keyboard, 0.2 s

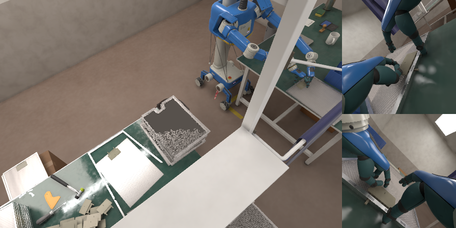R 971 1431 1204, 24 91 -35, 52 -42 -75, 96, tips 16 -7 125, 21 106 124, 4 106 125. L 1047 1476 1244, -3 96 -29, 8 29 95, 0, tips 33 -78 95, 29 -111 121, 5 -40 63. Base. Camera 1470, -7 83 55, 100 8 0

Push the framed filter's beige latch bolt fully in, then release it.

R> a3 r4 w5 x2 L> d1 r5 s3
